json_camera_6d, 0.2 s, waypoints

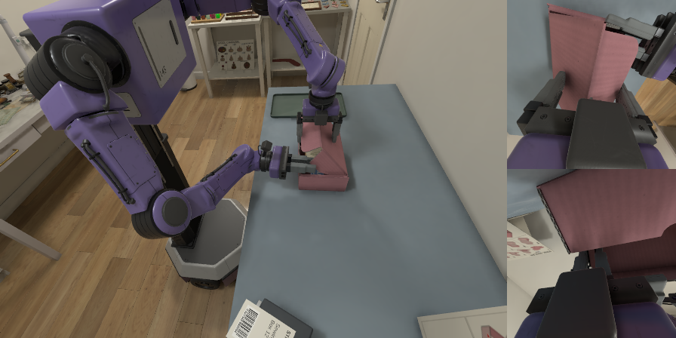R 176 -12 700, 97 10 -20, 20 -78 59, 17. L 196 -99 724, 9 68 73, -99 -2 15, 94. Base. Camera 623, -10 -67 -73
{"right": {"position": [0.176, -0.012, 0.700], "rotation": [0.100, 0.613, 0.784, 0.199, -0.784, 0.588], "gripper": 0.017}, "left": {"position": [0.196, -0.099, 0.724], "rotation": [-0.115, 0.737, -0.666, -0.989, -0.021, 0.147], "gripper": 0.094}, "base": [0.000, 0.000, 0.000]}

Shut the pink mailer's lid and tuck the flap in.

{"right": {"position": [0.176, -0.012, 0.700], "rotation": [0.095, 0.612, 0.785, 0.198, -0.785, 0.587], "gripper": 0.026}, "left": {"position": [0.197, -0.095, 0.729], "rotation": [-0.113, 0.736, -0.667, -0.989, -0.016, 0.150], "gripper": 0.094}, "base": [0.000, 0.000, 0.000]}
